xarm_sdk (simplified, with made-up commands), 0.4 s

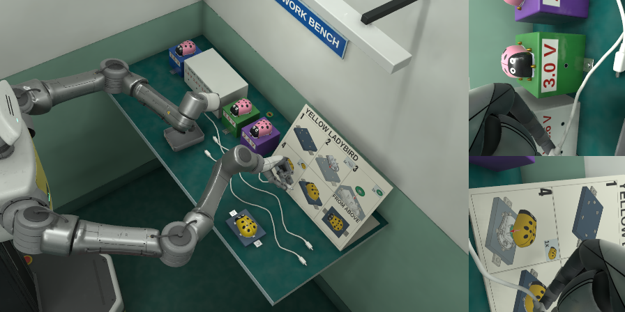R 883 -189 128, 41 -56 -72, 84 54 5, 0, tips 17 40 134, 17 62 136, 7 47 73, -11 44 64. L 731 260 106, -12 73 -67, -98 1 19, 0, tips 17 -40 133, 17 -61 135, 7 -48 73, -11 -44 64. Base. Camera 276 -1080 1661, 25 55 -80, 94 -34 6
right.set_servo_cartesian([883.2, -189.3, 128.1, 176.0, 43.6, 120.2])
right.set_gripper_position(0)
right.move_thumb(16.9, 40.3, 134.1)
right.move_index(17.0, 62.2, 135.7)
right.move_middle(6.9, 47.1, 72.6)
right.move_ring(-10.8, 44.1, 64.0)
left.set_servo_cartesian([731.0, 259.8, 106.2, 164.5, 45.8, -101.8])
left.set_gripper_position(0)
left.move_thumb(16.9, -40.0, 133.5)
left.move_index(17.3, -60.7, 135.0)
left.move_middle(7.0, -47.6, 72.6)
left.move_ring(-11.1, -44.3, 63.7)
base.move(0.0, 0.0, 0.0)

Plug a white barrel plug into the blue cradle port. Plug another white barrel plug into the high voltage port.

right.set_servo_cartesian([854.6, -97.9, 149.1, 176.0, 45.4, 132.7])
right.move_thumb(19.9, 67.7, 122.6)
right.move_index(22.2, 34.8, 123.2)
right.move_middle(6.9, 47.7, 68.7)
right.move_ring(-10.8, 45.1, 61.0)
left.set_servo_cartesian([716.7, 306.6, 121.7, 153.6, 44.5, -121.0])
left.move_thumb(17.9, -50.1, 130.4)
left.move_index(19.6, -49.3, 131.1)
left.move_middle(7.0, -48.2, 67.7)
left.move_ring(-11.1, -45.4, 60.8)
